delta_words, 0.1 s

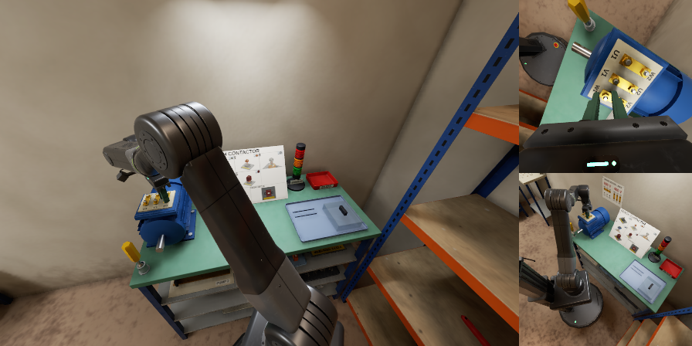R -365 493 518, 0 100 0, -72 0 69, 21. Base. Camera 739, 0 59 81, 100 0 0

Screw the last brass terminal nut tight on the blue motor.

R right 0 ccw 29 B500500500
